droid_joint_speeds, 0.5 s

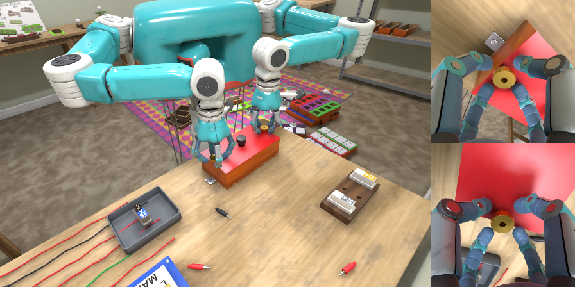R joints 84 35 -71 91 -93 90 -105, 473 -84 77, -1 1 -100, 100 -5 -1, 36, tips 0 -25 123, 25 0 123, 0 25 123, -24 0 123. L joints 81 39 -68 109 -94 93 105, 400 94 79, 0 1 -100, 94 34 0, 35, tips 0 24 123, 24 0 123, 0 -24 123, -24 0 123. Torso joints 375. Base. Camera 914 -197 481, -76 20 -62, 30 95 -6

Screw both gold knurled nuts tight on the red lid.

[0.02, 0.00, -0.03, 0.00, 0.02, -0.02, -1.80, 0.71, 0.000, 0.000, 0.000, 0.000, 0.000, 0.000, 0.000, 0.000, 0.000, 0.000, 0.000, 0.000, -0.04, -0.01, 0.05, 0.00, -0.03, 0.03, 1.80, 0.72, 0.000, 0.000, 0.000, 0.000, 0.000, 0.000, 0.000, 0.000, 0.000, 0.000, 0.000, 0.000, 0.000, 0.000, 0.000, 0.000]
